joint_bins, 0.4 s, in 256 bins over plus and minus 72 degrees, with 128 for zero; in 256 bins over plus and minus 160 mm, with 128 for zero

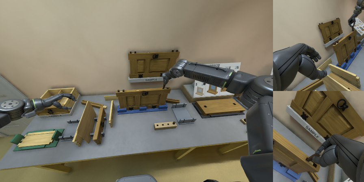R joints 97 49 -104 87 68 -53 47, 642 -261 300, 1 0 -100, 100 1 1, 1, tips 13 30 104, 13 48 105, 6 38 52, -9 36 47, -18 35 43. L joints 58 86 -73 100 152 -33 -52, 497 331 303, 15 -55 -82, -83 38 -40, 35, tips 13 -16 104, 17 -63 105, 3 -64 105, -10 -64 102, -23 -66 92. Torso joints 786. Base. Head -5 43. Camera 136 -7 712, 73 -7 -68, -9 -100 0

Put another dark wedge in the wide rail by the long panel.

128 128 125 128 128 130 129 2 128 128 128 128 128 128 128 128 128 128 128 128 128 128 128 128 128 128 128 128 128 128 111 128 128 128 128 128 128 128 128 128 128 128 128 128 128 128 129 128 128 128 128 128
